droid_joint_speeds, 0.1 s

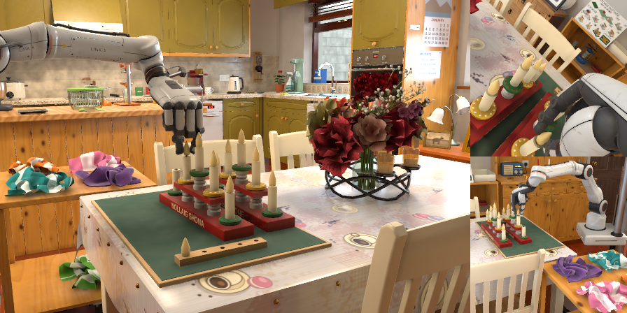R joints -39 34 60 -73 106 60, 665 308 952, 3 -3 -100, 62 -78 4, 0, tips 9 57 176, 36 77 177, 9 63 99, -14 58 88, -31 57 80. Torso joints 333. Camera 695 -863 1136, 8 98 -18, 100 -9 -1

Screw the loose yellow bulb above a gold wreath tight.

[0.00, 0.00, 0.00, 0.00, 0.00, 0.00, 1.00, 0.022, -0.035, 0.019, 0.004, 0.027, 0.019, 0.000, 0.000, 0.000, 0.000, 0.000, 0.000, 0.000, 0.000, 0.000, 0.000]
